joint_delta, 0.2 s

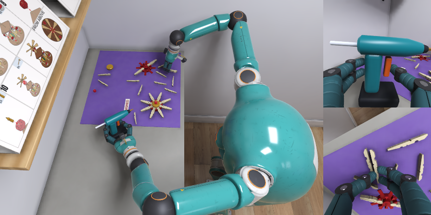R joints 106 108 -83 113 -85 72 134, 470 -436 34, 18 -5 -98, 23 97 -1, 1, tips 0 -10 145, 12 8 147, -12 9 147. L joints 133 61 -130 111 -53 -42 -109, 630 28 115, 67 -74 -8, -74 -67 -2, 46, tips 0 33 146, 12 -30 147, -12 -31 147. Torso joints 381. Base. Camera 311 537 1067, 11 -56 -82, -98 -19 -1

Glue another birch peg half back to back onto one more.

R497489499504478518507499t500508497i500493497m500494498 L501500500501501500500485t500494499i500503500m500505499
